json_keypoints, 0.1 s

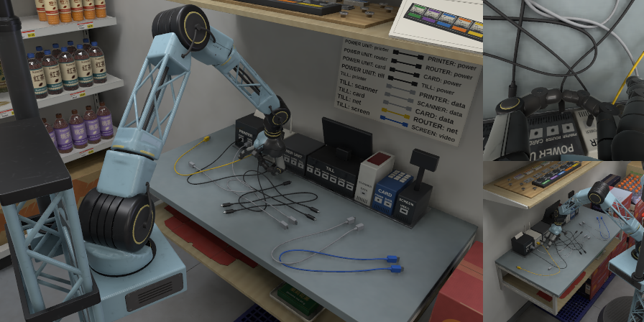R 714 311 30, 10 23 -97, -25 95 20, 0, tips 0 -15 159, 30 115 164, 0 7 161, -30 116 164. Base. Camera -126 -818 851, 47 73 -49, 85 -53 2
{"arm": {"points": [702.0, 283.5, 146.3, 716.4, 301.2, 28.1, 711.5, 320.2, 32.0], "thumb": [0.0, -14.8, 158.6], "index": [30.3, 114.8, 164.4], "middle": [0.0, 6.5, 160.5], "ring": [-30.3, 115.8, 164.3]}, "base": [0.0, 0.0, 0.000]}

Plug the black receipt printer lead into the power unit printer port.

{"arm": {"points": [701.7, 284.0, 158.9, 715.9, 301.6, 40.6, 710.9, 320.7, 44.6], "thumb": [0.0, -7.0, 153.5], "index": [30.3, 106.7, 169.5], "middle": [0.0, -4.5, 153.5], "ring": [-30.3, 107.8, 169.8]}, "base": [-0.1, 0.0, 0.000]}
